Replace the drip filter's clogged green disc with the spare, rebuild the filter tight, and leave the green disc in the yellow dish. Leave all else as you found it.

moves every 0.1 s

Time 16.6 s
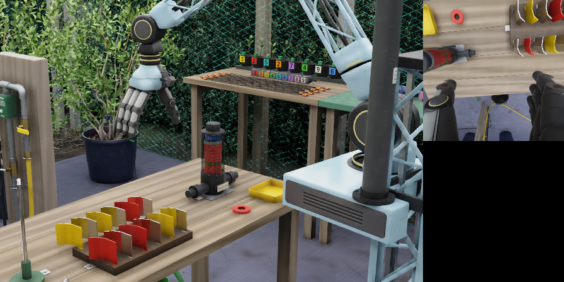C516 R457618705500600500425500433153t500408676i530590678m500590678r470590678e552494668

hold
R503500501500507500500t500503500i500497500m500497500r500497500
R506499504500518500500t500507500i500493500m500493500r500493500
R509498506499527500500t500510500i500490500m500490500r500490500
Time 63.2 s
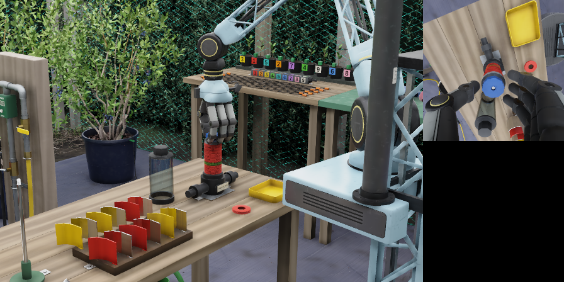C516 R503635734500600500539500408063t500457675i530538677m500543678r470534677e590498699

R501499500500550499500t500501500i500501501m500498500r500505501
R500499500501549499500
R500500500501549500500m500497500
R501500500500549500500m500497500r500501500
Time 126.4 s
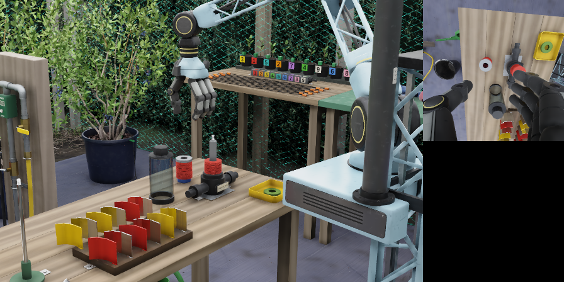C516 R484620754501600499578499437082t500443676i530549678m500548678r470548678e585513714

R483523518501484501500t500504500
R488528513501489501500t500505500
R493533506501494500500t500501500i500499500m500499500
R498536502t500505500i500496500m500497500r500497500
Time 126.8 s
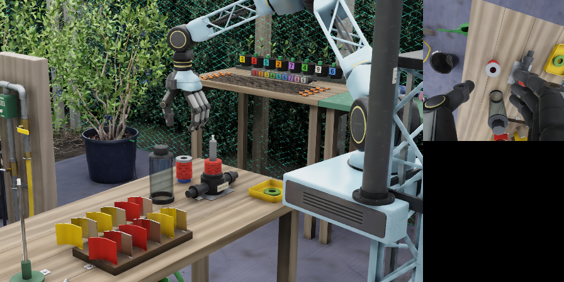C516 R479634760501600500588499452078t500447676i530549678m500548678r470548678e580523721

R500536500t500501500i500499500m500501500r500501500
R500534500500500501500t500503500i500499500m500499500r500499500
R500530500t500501500i500501500m500501500r500502500
R501524500i500501500r500501500
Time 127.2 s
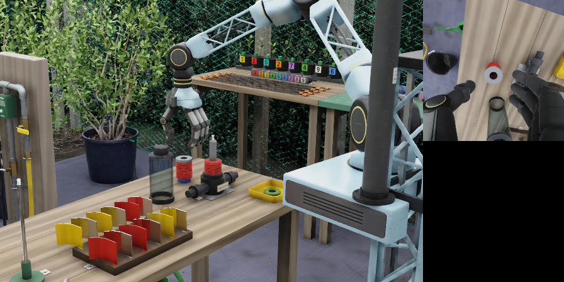C516 R479648760500600500588500452076t500449676i530547678m500548678r470548678e578529725

R501519500m500501500
R500512500
hold
hold
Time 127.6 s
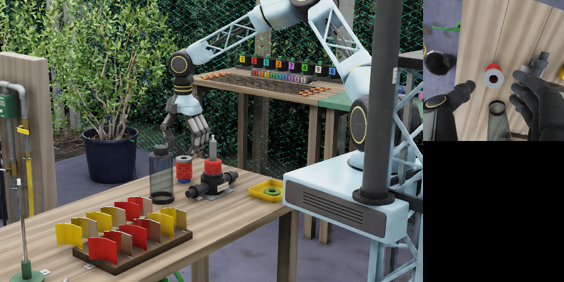C516 R479652760500600500588500452076t500449676i530548678m500548678r470548678e577532726

hold
hold
hold
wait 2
R499512500
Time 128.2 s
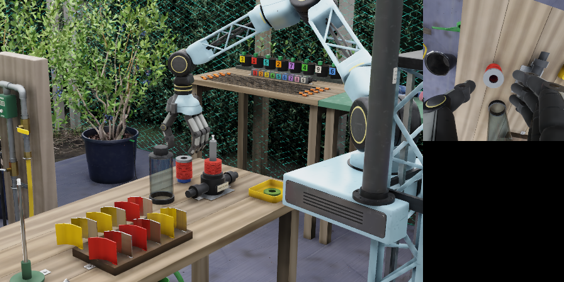C516 R479652760500600500588500452076t500449676i530548678m500548678r470548678e577531726

R499524500e495514507
R499535500e493519510
R500538500t500502500i500498500m500498500r500498500e492520509
R500539499t500505500i500495500m500495500r500495500e491520508
